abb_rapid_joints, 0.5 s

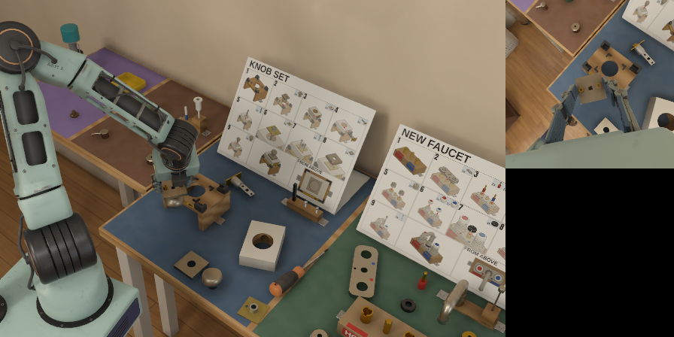R joints 125 -37 97 140 83 64 53, 420 10 959, 36 34 -87, 67 -74 -1, 59. Torso joints 355. Base. Camera -475 -615 1963, 68 31 -66, 42 -91 1
MoveAbsJ [124.9,-36.9,96.5,139.7,83.3,63.8,53.3], vmax, fine, tool0;
g_MoveTo 59.0;
Set_torso [355.2];
Set_base [0.0,0.0,0.0];

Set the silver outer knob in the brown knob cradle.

MoveAbsJ [110.9,-44.3,93.6,139.0,94.8,47.9,92.0], vmax, fine, tool0;
g_MoveTo 49.6;
